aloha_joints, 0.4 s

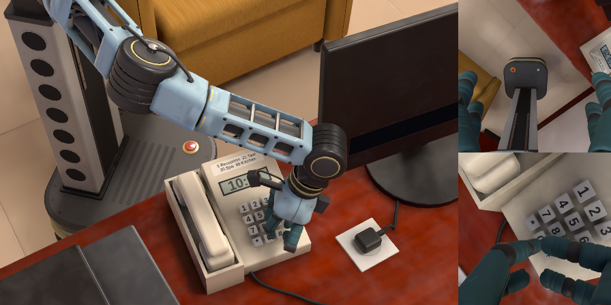R joints 91 46 -118 55 -82 88 92, 501 -454 69, -31 -18 -93, -12 98 -15, 0, tips 1 1 132, 19 13 106, -19 12 106, -19 -12 106. L joints 127 -13 -103 42 -50 103 -34, 468 -85 403, 0 0 -100, 0 -100 0, 112, tips 19 66 131, 19 -66 131, -19 -66 131, -19 66 131. Torso joints 681. Camera 630 -1132 1224, -17 57 -80, 97 26 -2
[2.215, -0.231, -1.797, 0.735, -0.876, 1.795, -0.596, 1.00, 0.019, 0.066, 0.131, 0.019, -0.066, 0.131, -0.019, -0.066, 0.131, -0.019, 0.066, 0.131, 1.592, 0.800, -2.054, 0.968, -1.432, 1.533, 1.612, 0.00, 0.001, 0.001, 0.132, 0.019, 0.013, 0.106, -0.019, 0.012, 0.106, -0.019, -0.012, 0.106, 0.681]

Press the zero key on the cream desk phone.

[2.214, -0.230, -1.798, 0.738, -0.877, 1.793, -0.595, 1.00, 0.019, 0.066, 0.131, 0.019, -0.066, 0.131, -0.019, -0.066, 0.131, -0.019, 0.066, 0.131, 1.595, 0.795, -2.100, 0.975, -1.403, 1.499, 1.618, 0.00, 0.001, 0.001, 0.132, 0.019, 0.012, 0.106, -0.019, 0.012, 0.106, -0.019, -0.012, 0.106, 0.681]
